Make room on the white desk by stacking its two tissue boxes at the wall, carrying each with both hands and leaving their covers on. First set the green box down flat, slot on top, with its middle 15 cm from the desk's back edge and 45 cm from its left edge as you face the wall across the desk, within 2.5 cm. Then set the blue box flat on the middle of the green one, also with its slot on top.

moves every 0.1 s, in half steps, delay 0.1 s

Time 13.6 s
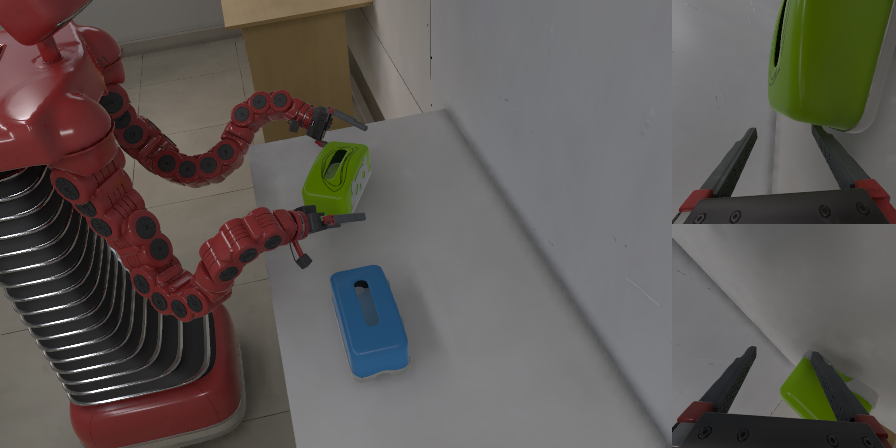C541 R485742528572544553432557545080e404749484 L493736598583527452460589481080e401742606

R630492517503520497500 L595494512496484499500
R635492510503520497500 L597494506496482501500
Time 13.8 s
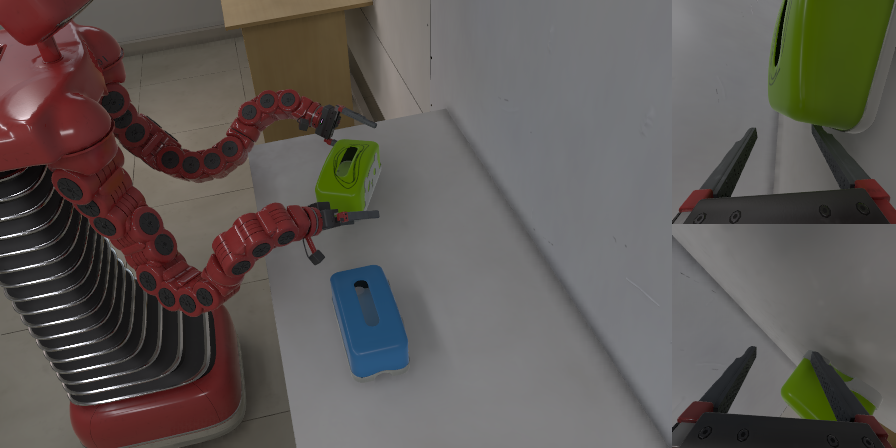C541 R494742530574544551434557548080e409747487 L500737600585527455460589479079e403741608

R638494503503522497500 L600496497496482501500
R638492495503522497500 L599494487496482499500
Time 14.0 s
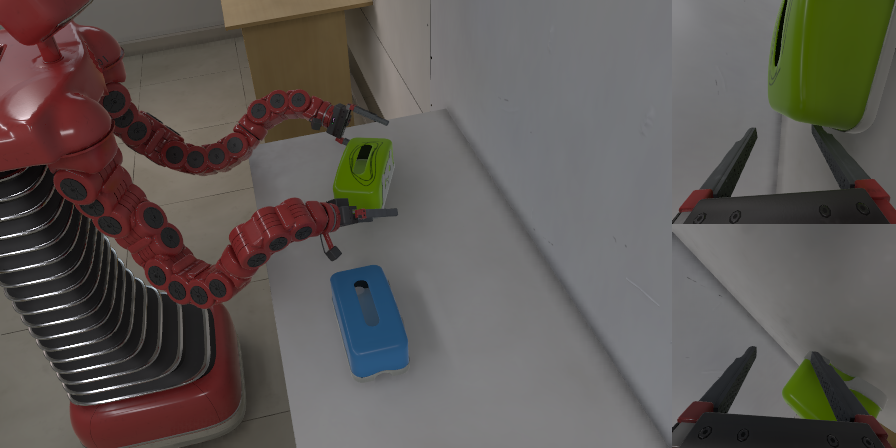C541 R505742530577544547436557551080e416744490 L508736601587527459461589477080e407739611

R636494487503522497500 L598496479496480499500
R634492477503522497500 L596496469496480499500
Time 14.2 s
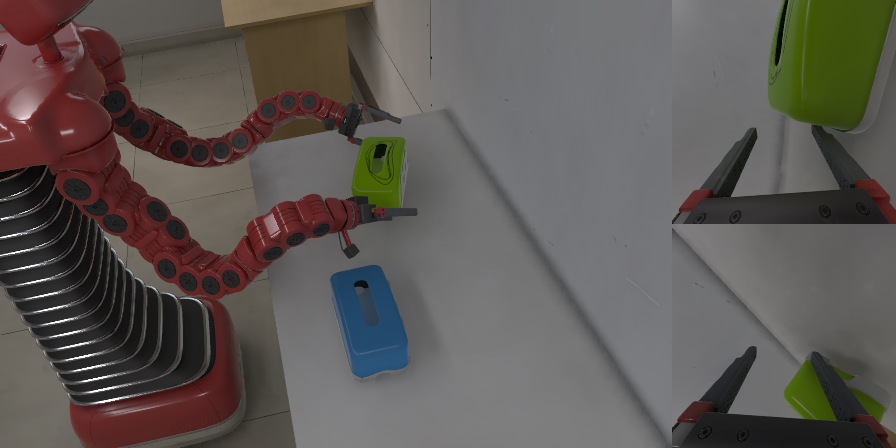C541 R517742529579543543439557555080e423741494 L517736601589527464463589475080e411736613

R631494470504522499500 L594498459496482499500
R623496463504522499500 L586502453496482501500
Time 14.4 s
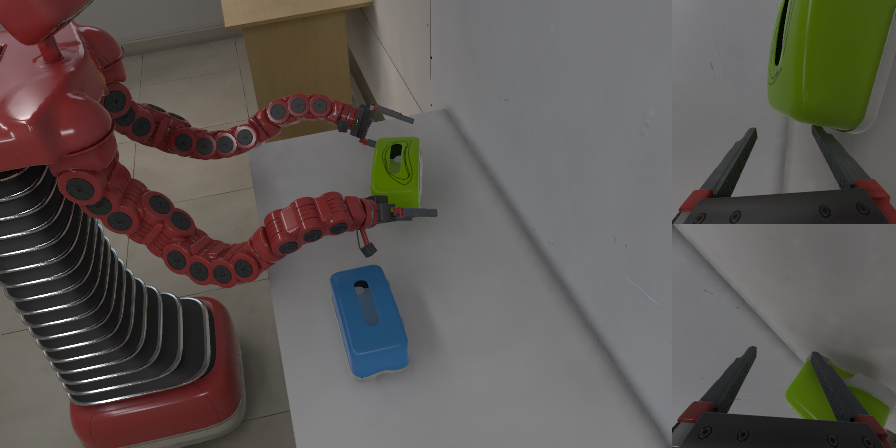C541 R528742527582543538443558558080e429738498 L525736599591527470465590473080e415733614

R612500462504520499500 L579504448496484501500
R594508463502518500500 L569506448496486499500
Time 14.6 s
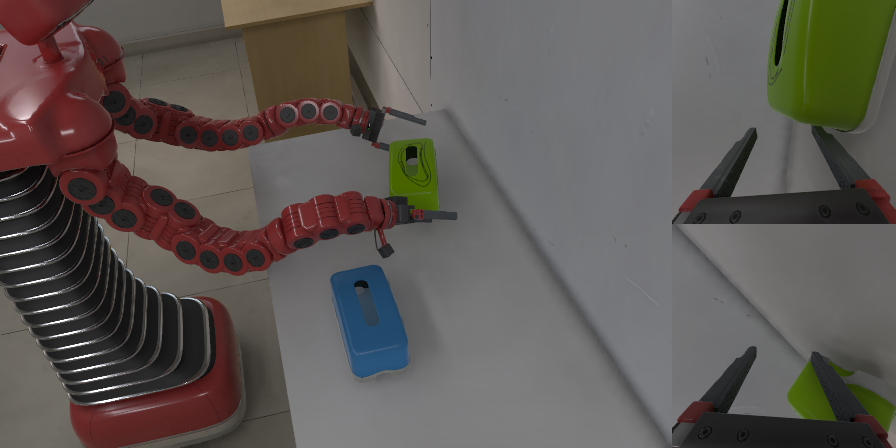C541 R539741523584543533446557562080e436733501 L533737596593527475466590471080e420728614

R579512467502514500500 L559508451496488499500
R564516472502512498500 L546512455496490499500
